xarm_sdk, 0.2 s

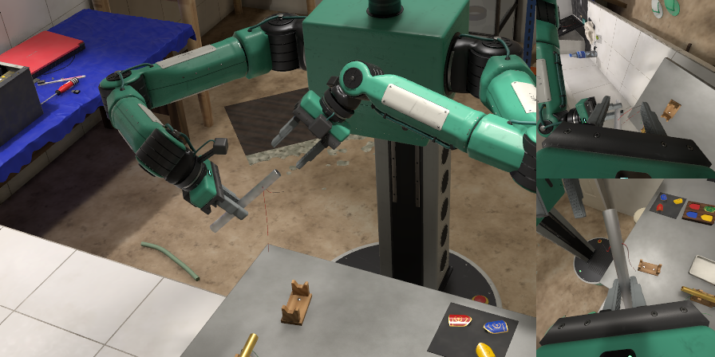R 564 -121 222, -38 47 -80, 80 60 -2, 17. L 435 -67 285, 37 -64 -68, -10 70 -71, 56. Camera 1621 599 1210, -69 -42 -59, -45 89 -11
right.set_servo_cartesian([564.4, -121.1, 221.9, -178.3, -37.1, 125.6])
right.set_gripper_position(132)
left.set_servo_cartesian([435.5, -67.0, 285.2, -133.6, 11.2, -160.1])
left.set_gripper_position(436)

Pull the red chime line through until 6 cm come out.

right.set_servo_cartesian([566.7, -112.1, 211.1, -182.7, -28.5, 137.0])
right.set_gripper_position(0)
left.set_servo_cartesian([431.6, -15.4, 289.9, -139.3, 9.9, -161.1])
left.set_gripper_position(663)
